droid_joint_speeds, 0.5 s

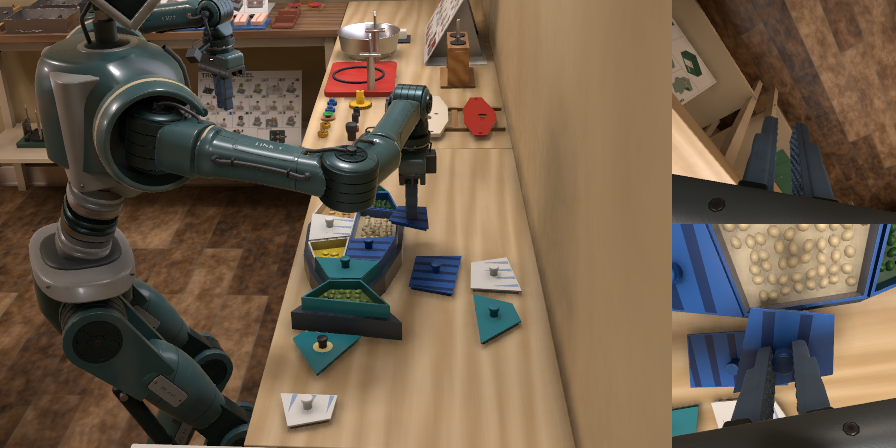R joints 78 40 -78 91 -99 94 -106, 505 -203 102, 0 0 -100, 42 91 -1, 16. L joints 77 84 -65 134 -83 100 -109, 306 323 181, 0 1 -100, -36 93 1, 12. Torso joints 363. Base. Camera -176 -1565 847, 32 83 -45, 92 -38 -4

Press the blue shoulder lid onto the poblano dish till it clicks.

[0.05, -0.58, -0.06, -0.21, -0.03, 0.02, 0.03, 1.00, 0.00, 0.00, 0.00, 0.00, 0.00, 0.00, 0.00, 0.89, 0.000, 0.000, 0.000, 0.000]
